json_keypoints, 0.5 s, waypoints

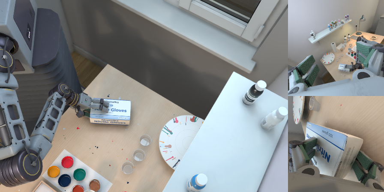R 352 -248 45, 68 -10 -73, -72 10 -68, 107. L 344 22 803, 24 -87 -44, -96 -29 4, 112. Camera 453 -804 1264, 9 45 -89, 99 -11 5
{"right": {"points": [271.0, -235.8, 132.7, 398.3, -254.1, 88.8, 306.3, -241.4, 1.6]}, "left": {"points": [315.1, 126.6, 855.0, 280.6, 3.6, 805.5, 407.0, 41.3, 799.8]}}

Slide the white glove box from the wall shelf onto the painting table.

{"right": {"points": [268.3, -235.5, 134.5, 392.8, -253.6, 80.5, 289.9, -239.4, -0.6]}, "left": {"points": [315.4, 126.6, 855.0, 280.9, 3.6, 805.6, 407.3, 41.3, 799.9]}}
